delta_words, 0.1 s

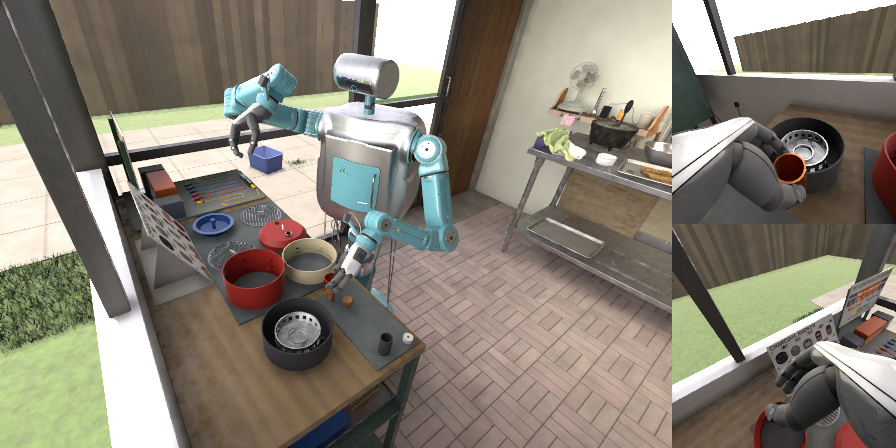R -239 340 878, 5 73 -68, -91 31 26, 26, tips 15 26 124, 21 67 125, 4 67 125. L 19 675 729, -57 82 6, 10 0 99, 37, tips 15 -20 124, 22 -72 126, 4 -71 126. Base. Camera 832, 3 55 84, 100 -5 0

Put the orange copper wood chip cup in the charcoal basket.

R right 0 tipaway 0 open 1t500500500i500500500m500500500 L left 30 up 4 near 42 ccw 3 close 15t503473493i499517495m501509497
